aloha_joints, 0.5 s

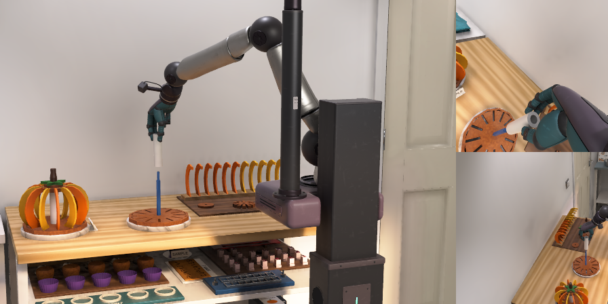R joints -67 27 -31 88 -9 37 39, 504 364 287, 0 0 -100, 99 17 0, 20, tips 15 28 124, 24 63 125, 6 64 125, -10 43 56, -22 42 50. Torso joints 770. Base. Camera -1805 968 637, 93 -34 -17, -34 -94 0
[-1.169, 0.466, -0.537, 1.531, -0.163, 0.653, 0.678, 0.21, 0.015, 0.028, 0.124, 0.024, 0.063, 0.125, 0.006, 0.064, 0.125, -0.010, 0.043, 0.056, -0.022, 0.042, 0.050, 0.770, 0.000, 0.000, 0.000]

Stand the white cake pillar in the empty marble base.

[-1.160, 0.516, -0.532, 1.590, -0.158, 0.545, 0.704, 0.06, 0.016, 0.039, 0.121, 0.023, 0.056, 0.123, 0.006, 0.060, 0.124, -0.011, 0.043, 0.055, -0.021, 0.042, 0.050, 0.770, 0.000, 0.000, 0.000]
